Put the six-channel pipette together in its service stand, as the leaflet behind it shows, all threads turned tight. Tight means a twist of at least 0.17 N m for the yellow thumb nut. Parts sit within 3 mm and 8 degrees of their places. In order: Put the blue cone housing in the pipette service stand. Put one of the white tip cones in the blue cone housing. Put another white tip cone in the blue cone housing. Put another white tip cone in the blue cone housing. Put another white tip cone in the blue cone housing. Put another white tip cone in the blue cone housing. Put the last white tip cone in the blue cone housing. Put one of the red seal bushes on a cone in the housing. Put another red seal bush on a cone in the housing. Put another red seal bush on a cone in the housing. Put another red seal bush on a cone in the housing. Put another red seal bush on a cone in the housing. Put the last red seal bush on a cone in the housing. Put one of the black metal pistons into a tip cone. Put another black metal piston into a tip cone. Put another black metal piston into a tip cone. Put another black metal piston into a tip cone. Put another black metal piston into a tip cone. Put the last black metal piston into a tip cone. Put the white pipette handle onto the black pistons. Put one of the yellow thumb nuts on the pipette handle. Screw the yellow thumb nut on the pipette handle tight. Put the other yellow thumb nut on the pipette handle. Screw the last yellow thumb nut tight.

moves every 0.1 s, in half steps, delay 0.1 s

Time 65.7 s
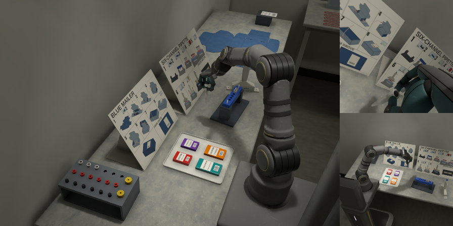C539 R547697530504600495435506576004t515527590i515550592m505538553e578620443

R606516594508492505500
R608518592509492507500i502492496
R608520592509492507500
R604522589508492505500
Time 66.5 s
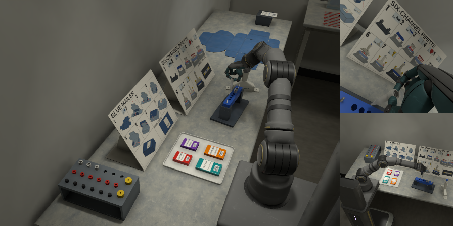C539 R579705559498600502429497570004t515527591i516549592m505538553e591641466

R526526522
hold
hold
hold
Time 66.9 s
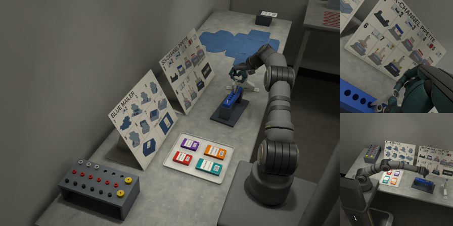C539 R582709562498600502428497570004t515527591i516549592m505538553e593646469

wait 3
R497498499
R496498500
hold
hold
R497500499
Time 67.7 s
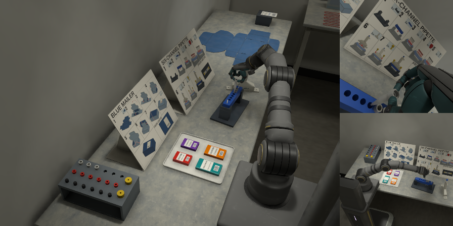C539 R582708562498600502428497570004t515527591i516549592m505538553e593646469

Rt501507497
hold
hold
R498510501502500499500
R498522501504500499500
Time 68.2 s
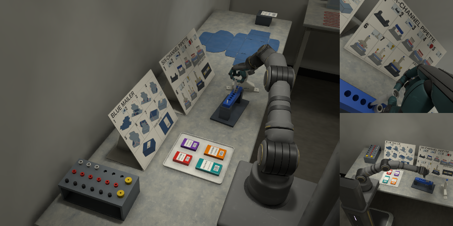C539 R582709561498600502428497570004t515527591i516549592m505538553e593646469

R497540499
R497552499
R497560499
R500560500
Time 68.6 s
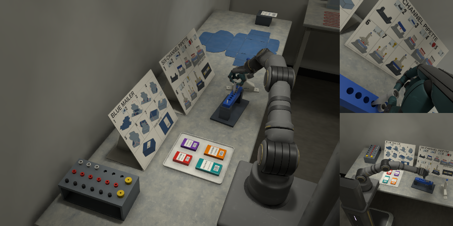C539 R581715562498600504428496570004t515527591i516549592m505538553e594647469

R500556500
R498548501
R497536499
R498526501t501505498i500494496
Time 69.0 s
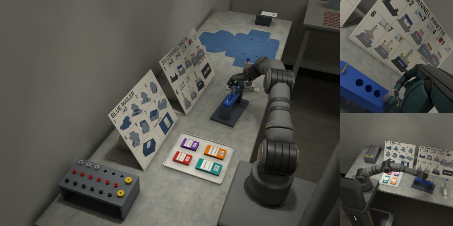C539 R581724562498600504428496570004t515527591i516549592m505538553e594651471

Rt500502500i500498499
Rt500499500i500501500
Rt500499500
R499500498t500498500i501502500
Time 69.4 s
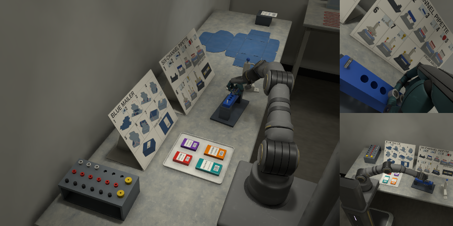C539 R581727562498600504428496570006t515526591i516551592m505538553e595652472

Rt499497500i500502500
Rt499495500i499506500m500500501
Rt499497500m500499505
Rt500499500m500500505
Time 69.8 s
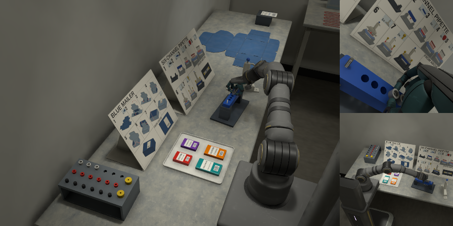C539 R582727562498600504428496570012t515522591i516555592m505538553e595652471

R498490501i499501500m500500505
R497474499m500500505
R487460488500496500500
R469452469500492500500
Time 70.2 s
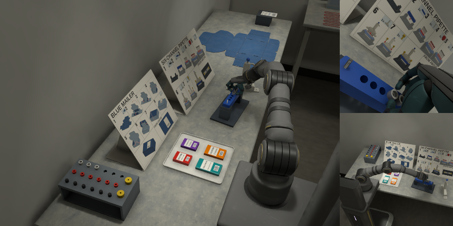C539 R581725562498600504428496570013t515521591i515557592m505537560e594650471

R443454445500486500500m500500501
R422462423500482500500
R406474405497480499500
R401484396497478499500
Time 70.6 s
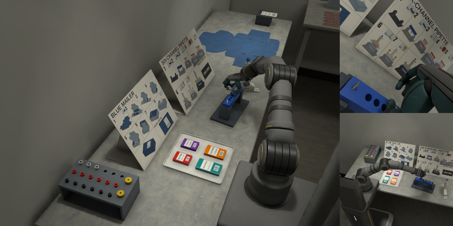C539 R573718553498600504423496564013t515521591i514557592m505537562e592638464

R399490391497478499500
R399494391498478501500
R399494391498478501500
R399496391497476499500
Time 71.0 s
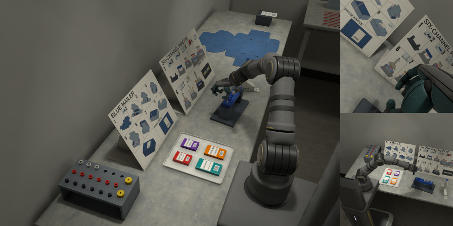C539 R559716537498600504417496556013t515521591i514557592m505537562e589630457

R399496391497476499500
R399498391497478499500
R399498391497478499500
R399498391499478498500
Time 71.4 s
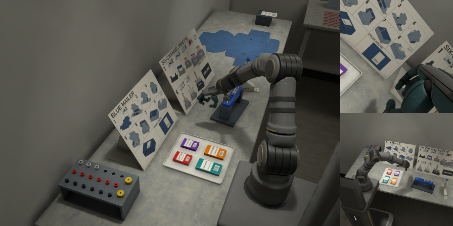C539 R540715517498600502410497543013t515521591i514557592m505537562e584622447

R399498393500478500500
R398498393500478500500
R396498396498478501500
R396498396497476499500
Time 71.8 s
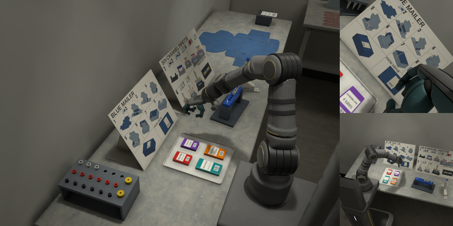C539 R524715500498600502405497532013t515521591i514557592m505537562e580619440

R395500397497476499500
R393500397497478499500
R393500397498478501500
R391500400500478500500
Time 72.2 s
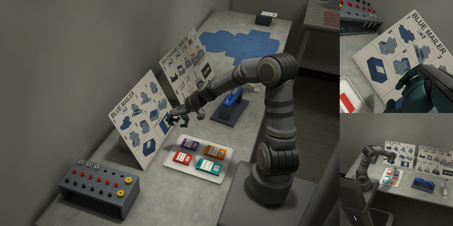C539 R507715483499600501402499520013t515521591i514557592m505537562e575618438

R390500403500478500500
R387500404500478500500
R385502407500478500500
R382502410498478501500
